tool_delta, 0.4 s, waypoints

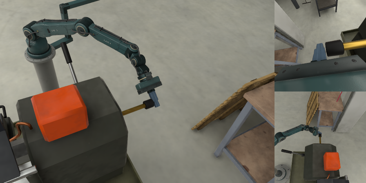R 148 817 683, 43 59 -69, -86 3 -51, 0. Camera 1808, 5 73 68, 100 -7 0

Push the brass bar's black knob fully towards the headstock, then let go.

R518453445520499486540
